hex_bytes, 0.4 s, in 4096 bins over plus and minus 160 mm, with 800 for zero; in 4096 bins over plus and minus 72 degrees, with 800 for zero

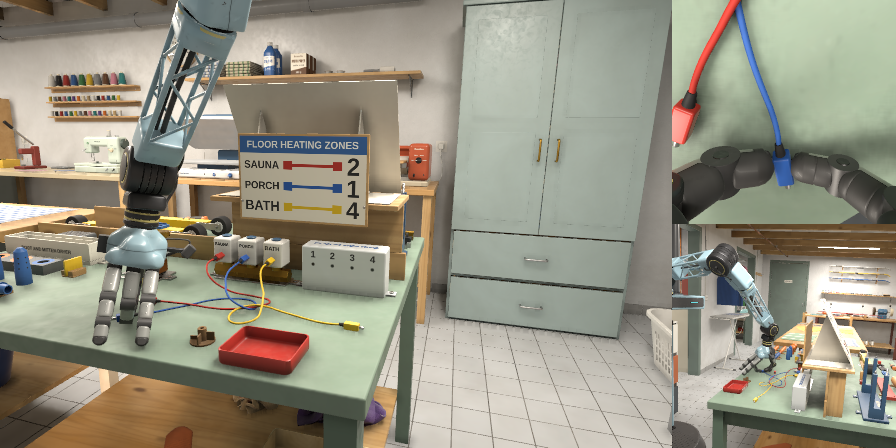R -388 329 730, -17 98 -10, 37 -3 -93, 11, tips 0 -20 158, 30 125 157, 0 15 160, -30 125 156. Camera 334, 0 20 98, 100 -1 0

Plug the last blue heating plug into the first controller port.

8068007AB80380080EFFF8008C777B8007988548006C071380078A868
